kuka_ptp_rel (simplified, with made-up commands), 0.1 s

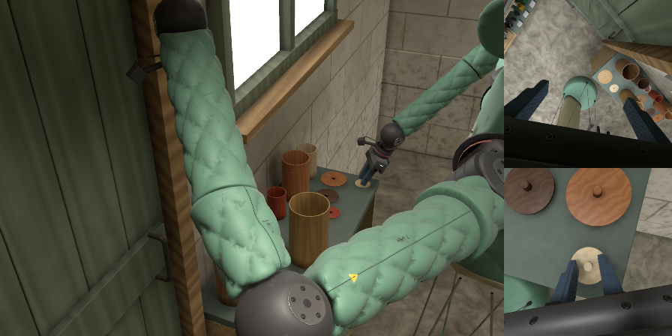R joints 68 83 -114 114 52 -25 21, 543 -510 24, 38 22 -90, 50 -87 0, 30. L joints 123 74 -88 115 -67 115 -99, 565 457 718, 0 0 -100, 58 -81 0, 110. Torso joints 770. Camera 23 1156 1220, 43 -71 -55, -87 -49 -4

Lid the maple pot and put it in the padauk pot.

; hold
